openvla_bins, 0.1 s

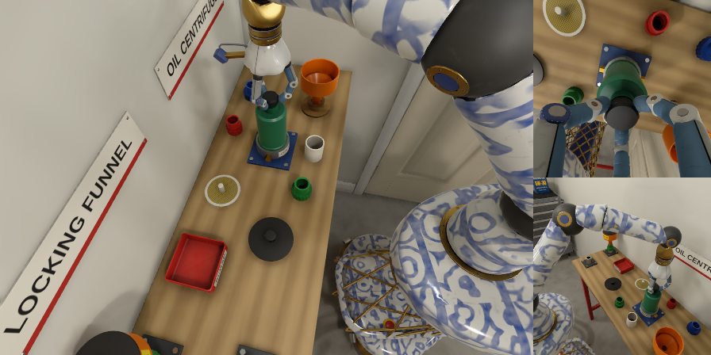R 7 -183 648, 6 51 86, 49 -77 42, 33, tips 0 -24 146, 20 12 146, -22 12 146. Base. Camera 665, -6 -50 -86

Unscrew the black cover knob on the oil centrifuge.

128 128 128 125 105 92 32 128 128 128 128 128 128 128 128 128 128 128 128
